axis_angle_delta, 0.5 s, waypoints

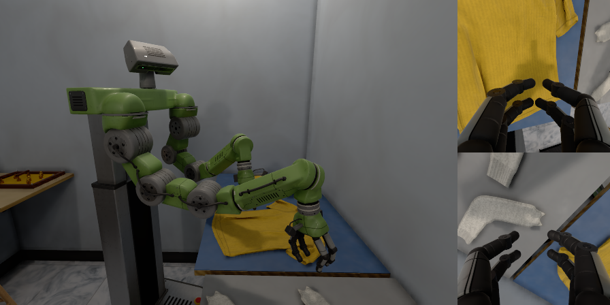R 669 -202 104, 14 -2 -99, -78 62 -13, 45, tips 18 -31 147, 18 30 146, -18 31 146, -18 -31 146. L 439 27 127, 19 -24 -95, 23 -93 28, 10, tips 18 21 144, 18 -5 144, -18 -7 144, -18 10 144. Base. Camera 601 -816 563, -27 93 -24, 96 28 -1

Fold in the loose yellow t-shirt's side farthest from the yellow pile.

right position: 0.0 0.0 0.0; gripper: 4.5; thumb: 0.0 0.0 0.0; index: 0.0 0.0 0.0; middle: 0.0 0.0 0.0; ring: 0.0 0.0 0.0
left gripper: 0.0; thumb: 0.0 -0.8 -0.3; index: 0.0 1.0 -0.6; middle: 0.0 1.1 -0.6; ring: 0.0 -1.1 -0.6
base: 0.0 0.0 0.0
